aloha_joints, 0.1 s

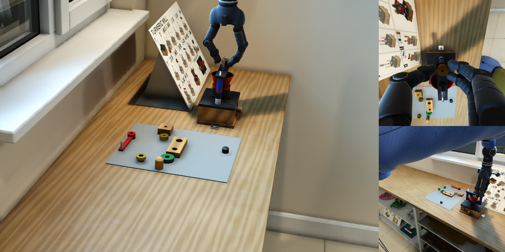R joints 116 42 -125 102 -72 15 -39, 771 -329 188, -3 -3 -100, -100 -7 3, 25, tips 0 -25 176, 15 23 178, -15 22 177. Torso joints 642. Base. Camera 261 1483 814, 29 -86 -42, -94 -35 6
[2.026, 0.741, -2.180, 1.777, -1.259, 0.265, -0.674, 0.17, 0.000, -0.025, 0.176, 0.015, 0.023, 0.178, -0.015, 0.022, 0.177, 0.642, 0.000, 0.000, 0.000]

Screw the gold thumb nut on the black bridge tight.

[2.027, 0.740, -2.180, 1.777, -1.259, 0.265, -0.674, 0.20, 0.000, -0.028, 0.176, 0.015, 0.026, 0.178, -0.015, 0.027, 0.177, 0.642, 0.000, 0.000, 0.000]
